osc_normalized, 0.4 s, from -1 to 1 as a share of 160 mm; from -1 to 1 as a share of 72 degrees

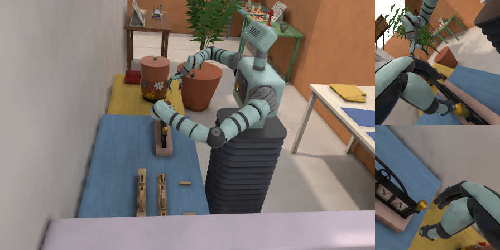R 399 -279 266, 1 0 -100, 100 -8 1, 46, tips 13 10 105, 17 69 105, 4 69 106. L 453 79 272, -12 -31 -94, 33 88 -34, 46, tips 13 -10 105, 18 -69 105, 3 -68 105. Base. Camera 595 1383 1113, -15 -82 -55, -99 12 9

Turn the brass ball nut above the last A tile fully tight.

[-0.046, 0.005, 0.027, 0.000, 0.000, 0.000, -0.15, 0.000, 0.000, 0.000, 0.000, 0.000, 0.000, 0.000, 0.000, 0.000, 0.003, 0.000, -0.001, 0.000, 0.000, 0.000, -0.13, 0.000, 0.000, 0.000, 0.000, 0.000, 0.000, 0.000, 0.000, 0.000, 0.000, 0.000, 0.000]
